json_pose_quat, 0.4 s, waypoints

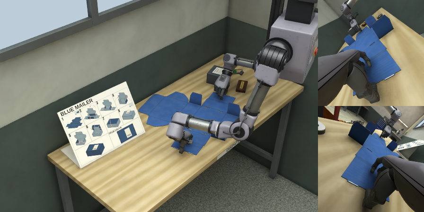R 403 -267 0, 0 7 -100, 7 100 7, 30, tips 15 15 109, 24 76 110, 5 44 74, -11 40 66, -27 37 60. L 402 267 0, 1 -6 -100, -7 100 -6, 30, tips 15 -15 109, 24 -76 109, 5 -44 75, -11 -40 67, -27 -37 59. Base. Camera -286 1792 1451, 39 -71 -58, -88 -48 -1
{"right": {"position": [0.403, -0.267, 0.000], "rotation": [0.001, 0.035, 0.999, 0.033], "gripper": 0.030, "thumb": [0.015, 0.015, 0.109], "index": [0.024, 0.076, 0.110], "middle": [0.005, 0.044, 0.074], "ring": [-0.011, 0.040, 0.066], "little": [-0.027, 0.037, 0.060]}, "left": {"position": [0.402, 0.267, 0.000], "rotation": [0.004, -0.036, 0.999, -0.030], "gripper": 0.030, "thumb": [0.015, -0.015, 0.109], "index": [0.024, -0.076, 0.109], "middle": [0.005, -0.044, 0.075], "ring": [-0.011, -0.040, 0.067], "little": [-0.027, -0.037, 0.059]}, "base": [0.000, 0.000, 0.000]}

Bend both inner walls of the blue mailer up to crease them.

{"right": {"position": [0.402, -0.263, 0.019], "rotation": [0.003, 0.035, 0.995, 0.095], "gripper": 0.027, "thumb": [0.015, 0.018, 0.108], "index": [0.023, 0.077, 0.110], "middle": [0.005, 0.044, 0.075], "ring": [-0.011, 0.041, 0.066], "little": [-0.027, 0.037, 0.059]}, "left": {"position": [0.402, 0.264, 0.018], "rotation": [0.008, -0.035, 0.995, -0.096], "gripper": 0.028, "thumb": [0.015, -0.017, 0.109], "index": [0.023, -0.077, 0.109], "ring": [-0.011, -0.040, 0.066], "little": [-0.027, -0.037, 0.060]}}
